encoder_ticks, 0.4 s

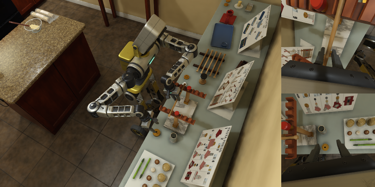R joints 91 108 -82 133 -92 70 17, 338 -389 263, 45 8 -89, 17 -98 0, 55. L joints 98 -7 -95 99 -106 91 18, 369 -112 229, 41 2 -91, -91 -3 -41, 23. Torso joints 459. Base. Camera 633 -856 1572, -33 42 -84, 87 49 -10
3078,3275,1115,3562,1005,2845,2236,55,3160,1967,972,3174,839,3084,2257,23,459,0,0,2048

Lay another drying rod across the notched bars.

3078,3275,1115,3562,1005,2845,2236,55,3206,1973,1033,3176,898,3137,2274,23,459,0,0,2048
